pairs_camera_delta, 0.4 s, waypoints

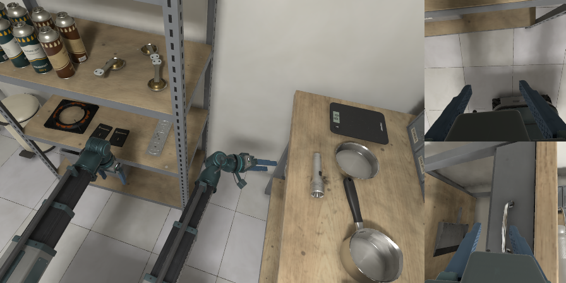R 223 97 1043, 88 10 47, 47 -43 -77, 47. L -418 160 1131, -6 59 81, 97 23 -10, 80. Camera 1653, 6 -59 -81

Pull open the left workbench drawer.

R: position x=-1 y=+4 z=+6 rotation rx=+0.1 ry=+0.3 rz=-0.3 | L: position x=-1 y=+5 z=+7
